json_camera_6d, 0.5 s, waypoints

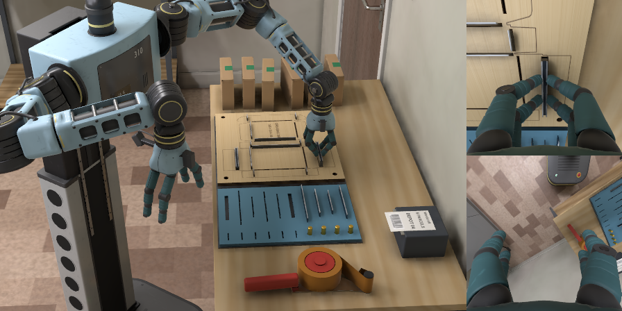R -120 82 1434, 1 82 57, 53 -49 69, 112, tips 19 -66 131, 19 66 131, -19 66 131, -19 -66 131. L 259 -21 2138, 1 82 57, 100 -3 1, 2, tips 19 10 130, 19 -9 131, -19 -9 131, -19 10 130. Base. Camera 2056, -2 -82 -57
{"right": {"position": [-0.120, 0.082, 1.434], "rotation": [-0.847, -0.296, 0.442, 0.532, -0.492, 0.689], "gripper": 0.112, "thumb": [0.019, -0.066, 0.131], "index": [0.019, 0.066, 0.131], "middle": [-0.019, 0.066, 0.131], "ring": [-0.019, -0.066, 0.131]}, "left": {"position": [0.259, -0.021, 2.138], "rotation": [-0.028, -0.574, 0.819, 1.000, -0.027, 0.015], "gripper": 0.002, "thumb": [0.019, 0.010, 0.130], "index": [0.019, -0.009, 0.131], "middle": [-0.019, -0.009, 0.131], "ring": [-0.019, 0.010, 0.130]}, "base": [0.000, 0.000, 0.000]}

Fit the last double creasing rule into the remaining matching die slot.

{"right": {"position": [-0.120, 0.082, 1.434], "rotation": [-0.847, -0.295, 0.442, 0.532, -0.493, 0.689], "gripper": 0.112, "thumb": [0.019, -0.066, 0.131], "index": [0.019, 0.066, 0.131], "middle": [-0.019, 0.066, 0.131], "ring": [-0.019, -0.066, 0.131]}, "left": {"position": [0.259, -0.013, 2.144], "rotation": [-0.027, -0.573, 0.819, 1.000, -0.028, 0.014], "gripper": 0.000, "thumb": [0.019, -0.011, 0.119], "index": [0.019, 0.024, 0.109], "middle": [-0.019, 0.023, 0.109], "ring": [-0.019, -0.021, 0.110]}, "base": [0.000, 0.000, 0.000]}
